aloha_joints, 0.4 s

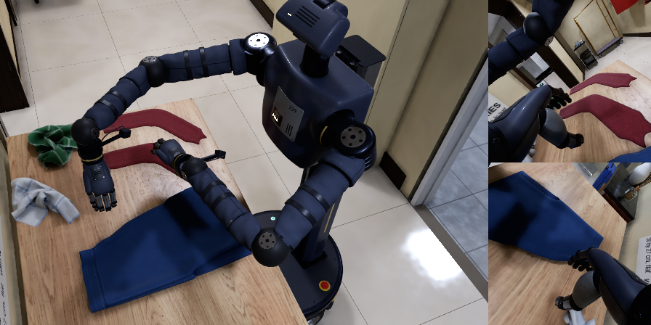R joints 79 26 -78 63 93 -79 -49, 624 -151 929, -4 -30 -95, 11 95 -31, 70, tips 15 4 124, 21 89 125, 4 89 126, -12 90 122, -27 92 108. L joints 68 18 -88 103 72 -28 -4, 407 -176 933, 2 -42 -91, -5 90 -42, 70, tips 15 -4 124, 21 -89 125, 4 -89 125, -13 -90 122, -28 -92 108. Torso joints 695. Base. Camera 791 765 2046, -39 -55 -74, -85 52 6
[1.181, 0.318, -1.541, 1.806, 1.251, -0.485, -0.070, 0.72, 0.015, -0.004, 0.124, 0.021, -0.089, 0.125, 0.004, -0.089, 0.125, -0.013, -0.090, 0.122, -0.028, -0.092, 0.108, 1.382, 0.461, -1.367, 1.093, 1.619, -1.377, -0.863, 0.73, 0.015, 0.004, 0.124, 0.021, 0.089, 0.125, 0.004, 0.089, 0.126, -0.012, 0.090, 0.122, -0.027, 0.092, 0.108, 0.695, 0.000, 0.000, 0.000]

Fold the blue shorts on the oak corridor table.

[1.178, 0.321, -1.536, 1.828, 1.211, -0.495, -0.034, 0.72, 0.015, -0.005, 0.124, 0.021, -0.089, 0.125, 0.004, -0.089, 0.125, -0.012, -0.090, 0.122, -0.028, -0.092, 0.109, 1.384, 0.482, -1.367, 1.138, 1.615, -1.374, -0.838, 0.73, 0.015, 0.005, 0.124, 0.021, 0.089, 0.125, 0.004, 0.089, 0.126, -0.012, 0.089, 0.122, -0.027, 0.092, 0.108, 0.695, -0.042, 0.000, -0.001]
